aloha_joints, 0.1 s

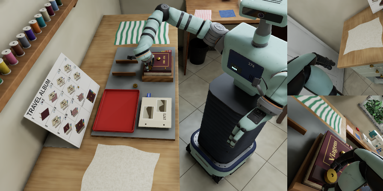R joints 110 80 -103 100 -128 147 -53, 416 -378 1015, 0 0 -100, -85 -52 0, 35, tips 12 15 104, 20 63 106, 6 63 106. L joints 104 84 -57 108 123 -108 85, 497 260 1205, 0 0 -100, -100 0 0, 81, tips 13 10 103, 18 -89 104, 3 -90 105. Torso joints 223. Base. Camera 903 391 1798, -32 -58 -75, -82 56 -8
[1.823, 1.459, -0.991, 1.878, 2.152, -1.893, 1.479, 1.00, 0.013, 0.010, 0.103, 0.018, -0.089, 0.104, 0.003, -0.090, 0.105, 1.913, 1.398, -1.802, 1.749, -2.228, 2.563, -0.932, 0.44, 0.012, 0.015, 0.104, 0.020, 0.063, 0.106, 0.006, 0.063, 0.106, 0.223, 0.000, 0.000, 0.000]

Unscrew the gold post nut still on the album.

[1.823, 1.459, -0.991, 1.878, 2.152, -1.893, 1.479, 1.00, 0.013, 0.010, 0.103, 0.018, -0.089, 0.104, 0.003, -0.090, 0.105, 1.778, 1.414, -1.660, 1.613, -2.084, 2.601, -0.615, 0.44, 0.012, 0.016, 0.104, 0.020, 0.063, 0.106, 0.006, 0.064, 0.106, 0.223, 0.000, 0.000, 0.000]
